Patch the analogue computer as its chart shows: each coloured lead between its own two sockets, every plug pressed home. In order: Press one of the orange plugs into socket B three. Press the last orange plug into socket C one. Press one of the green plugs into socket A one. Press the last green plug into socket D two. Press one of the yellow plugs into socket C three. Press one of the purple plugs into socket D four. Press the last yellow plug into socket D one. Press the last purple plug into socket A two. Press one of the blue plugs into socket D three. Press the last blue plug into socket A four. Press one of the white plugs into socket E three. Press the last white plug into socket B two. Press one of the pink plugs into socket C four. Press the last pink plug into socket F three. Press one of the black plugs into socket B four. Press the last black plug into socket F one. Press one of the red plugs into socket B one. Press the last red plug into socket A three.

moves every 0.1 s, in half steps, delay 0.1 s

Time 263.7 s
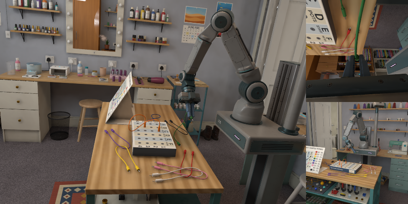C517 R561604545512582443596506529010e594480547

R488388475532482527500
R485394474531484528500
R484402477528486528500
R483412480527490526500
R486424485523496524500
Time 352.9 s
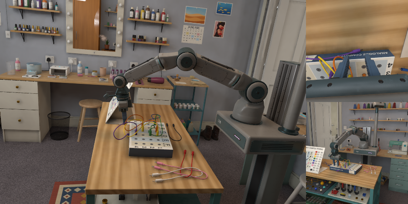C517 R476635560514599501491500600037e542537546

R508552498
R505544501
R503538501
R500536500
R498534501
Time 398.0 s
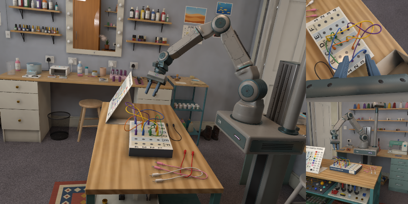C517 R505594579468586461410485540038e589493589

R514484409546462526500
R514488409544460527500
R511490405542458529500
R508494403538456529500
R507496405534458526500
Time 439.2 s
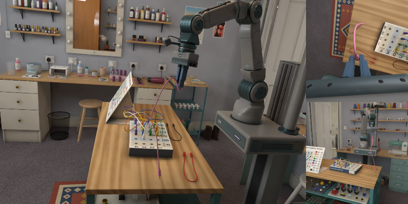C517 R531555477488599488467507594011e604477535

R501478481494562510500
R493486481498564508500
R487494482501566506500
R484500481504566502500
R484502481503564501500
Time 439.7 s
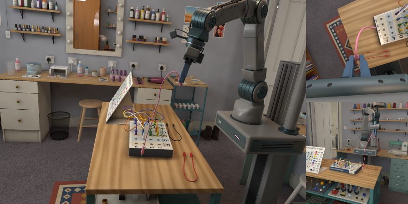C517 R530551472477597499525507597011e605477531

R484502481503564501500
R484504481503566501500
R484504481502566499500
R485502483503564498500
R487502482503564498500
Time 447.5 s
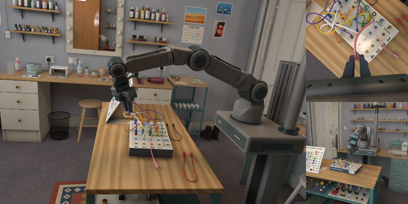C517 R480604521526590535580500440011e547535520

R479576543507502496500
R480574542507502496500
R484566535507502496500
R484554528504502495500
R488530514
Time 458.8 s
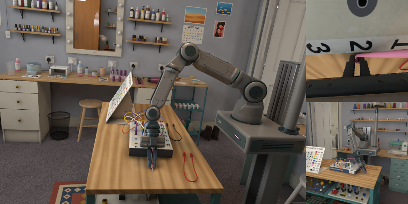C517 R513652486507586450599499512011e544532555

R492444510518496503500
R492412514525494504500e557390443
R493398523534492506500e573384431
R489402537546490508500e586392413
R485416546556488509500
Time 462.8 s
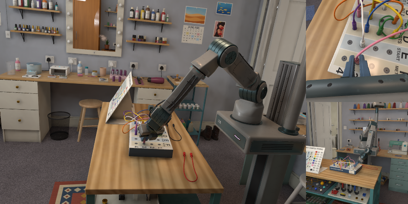C517 R502635519474577559591499542011e569522493

R498514501
R498522501500500500500
R498528501
R498532501500500500500
R498526501
hold
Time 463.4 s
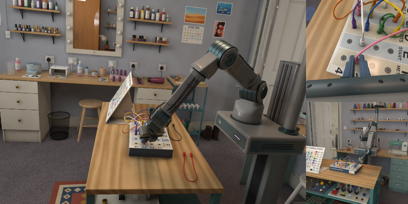C517 R502637519473576560591500542011e569524492

R498518501
R498512501
R498510501
hold
hold
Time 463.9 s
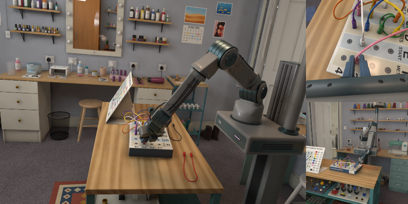C517 R502637519473576559591500542011e569523492

R498510501499500498511
hold
hold
hold
R501488490
R508464474
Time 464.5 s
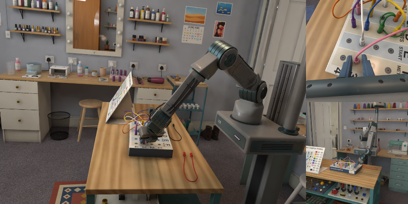C517 R502638519474576559591499542022e569523492

R514442461
R520428456
R519414461499498498479e549426520
R515402475497496499500e550416538
R510392494494490497500
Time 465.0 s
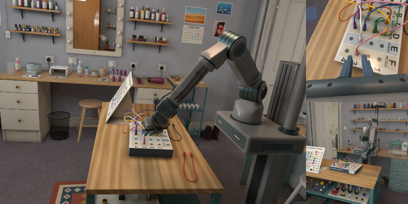C517 R507618509473577558590500543000e579507496

R509388511491484493500
R512402528488472491500
R518428543482458485500
R522454550477448481500
R524476553477444476500
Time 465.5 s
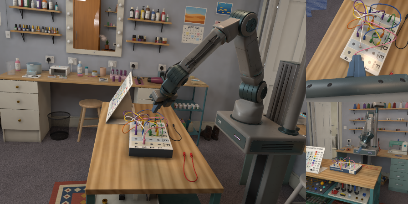C517 R511593515467586539576499565000e593485520

R527492554479444473500
R529500553484444472500
R530504554487444470500
R531506553488444468500
R531506556491444466500
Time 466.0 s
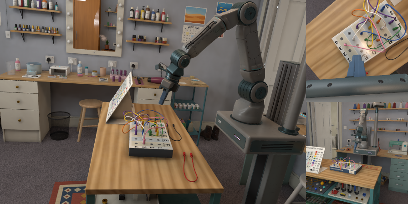C517 R520590530478597509533499594000e597479542

R532504558496442465500
R533504560499442466500
R534504561501444467500
R533504564506444466500
R534502566511444468500
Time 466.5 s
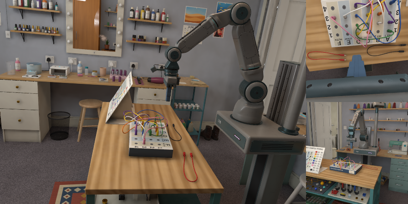C517 R529591546507600502481500598000e593480550

R532502567514444469500
R531502568517444469500
R528500572519444473500
R528500572522446473500
R527500570525446476500
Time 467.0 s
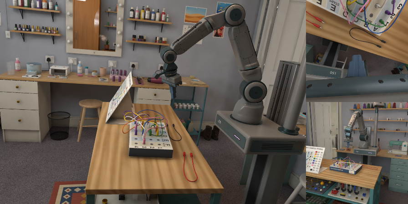C517 R538590564527593525434499575000e589482552

R523500570527444479500
R521498571529444483500
R521500571531444486500
R518510570533444490500
R517526569534444491500
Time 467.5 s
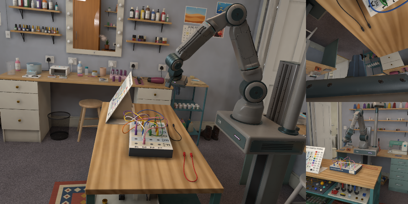C517 R546590583520577560405499532000e592481550

R514548564532448495538
R510568552525456499500e465518504
R505582536519468501500
R502590522512478500500
R500594512507484500500
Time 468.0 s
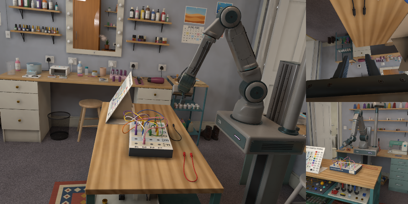C517 R549605598495560580400500494038e578489550

R502594508
R500594507501496502500
R499594505501496502500
R499586503
R498572501500496500500
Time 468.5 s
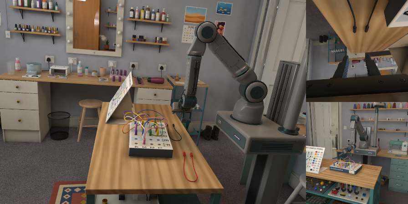C517 R550627600490558581401500487038e559506551

R498548501
R498524501
R497508499500500500500
hold
hold
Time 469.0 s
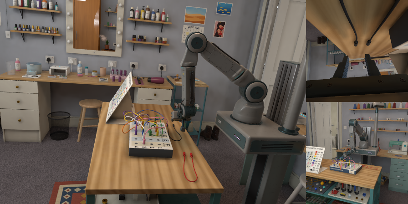C517 R550638601488557581401500486038e551517551

R495516519500500500490e496508521
R493530539e488524535
R491540552e484534540
R491542547502498499500e484536535
R495540531
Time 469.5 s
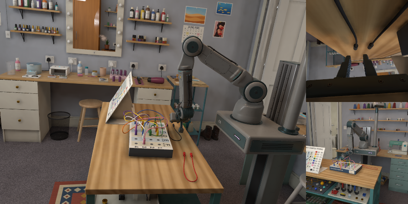C517 R549645610488557581401500485028e548524558

R496538514
R498530504
R497520502
R498512501
hold
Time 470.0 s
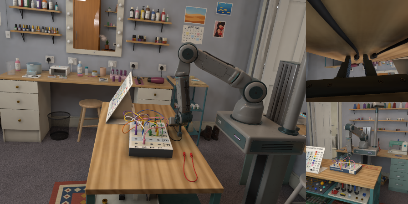C517 R549651612488556582401500485028e545530560

hold
R497508499497500499472
hold
hold
hold
hold
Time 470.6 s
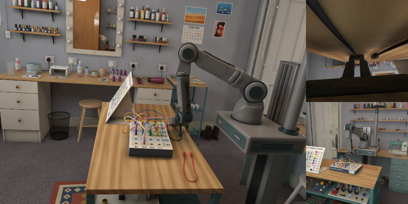C517 R549651612488557581401501485011e545530560

hold
R492478502496502498500
R491448505492508495500
R494416506489514493500
R490398503484516493500
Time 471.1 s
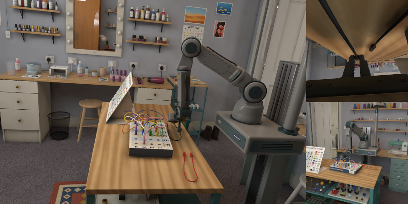C517 R548640613494561579400503490011e552517560

R480394493477516493500
R467400483470516497500
R446412464460514503500e610404521
R433424449453512507500e601426533
R422434439449508512500
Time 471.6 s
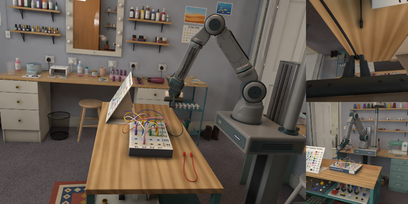C517 R538614606503582556400502503011e577491563

R414442432445508514500
R410452430442508516500
R410464430441508514500
R415480434439508510500
R420494438438510509500
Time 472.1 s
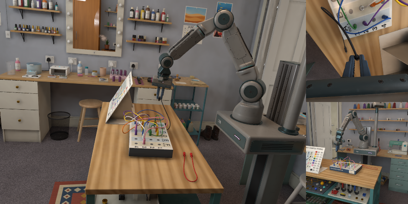C517 R515602588494599508401493512011e585489576

R425508447435512508500
R428518452437514507500e487562600
R432524456439516506500
R439524459443516506500
R451518468455512506500
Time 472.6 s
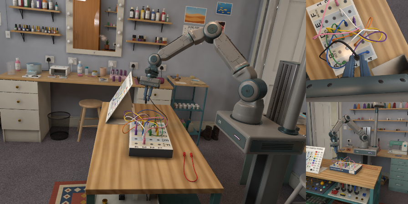C517 R497605575485589457404498528011e579507599

R465514479468508505500
R480510489483506503500
hold
hold
hold
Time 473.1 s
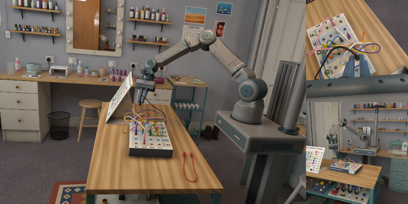C517 R493606573481581445405499532011e577514605

hold
hold
R497506499
hold
hold
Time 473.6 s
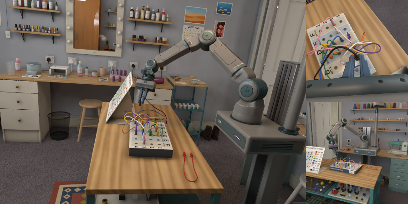C517 R493606573481581445405500532011e577514605

hold
hold
hold
hold
hold
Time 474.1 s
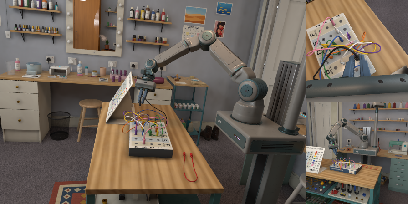C517 R493606573481581445405500532011e577514605

hold
hold
hold
hold
hold
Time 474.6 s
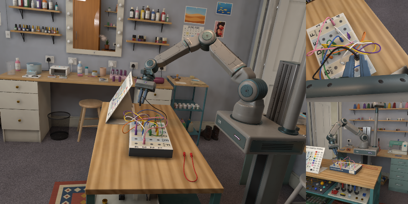C517 R493606573481581445405500532011e577514605

hold
hold
R497524499
R497544499
R497554499
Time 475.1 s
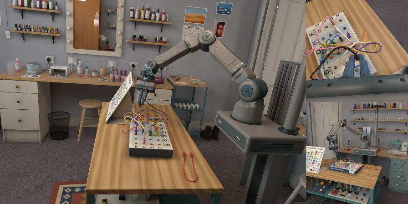C517 R493610572481581445405500532011e576516606

R498552501
R497552499
R494550497
R489542490
R485530483
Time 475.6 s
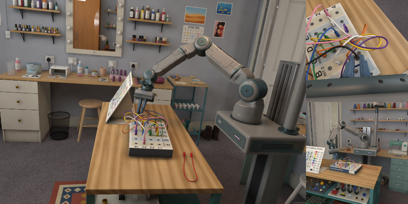C517 R492623571481581445405500532011e572524608

R482522478
R481516479
R487510487
R494506494
hold
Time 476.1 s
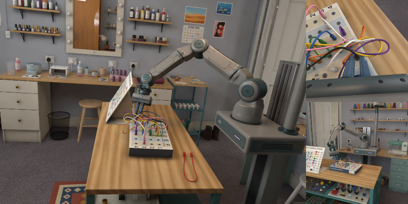C517 R489626567481581445405500533011e568526606

hold
R497514495497498499500
R498522492496498498500
R497526495
R496522498
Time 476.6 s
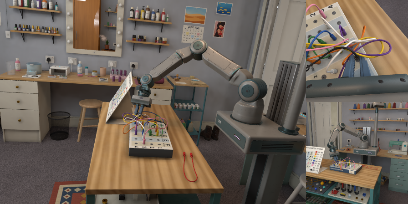C517 R489629566482581444405501532011e567529607

R497518499
R497514499
R497512499
R497512499
R497514502
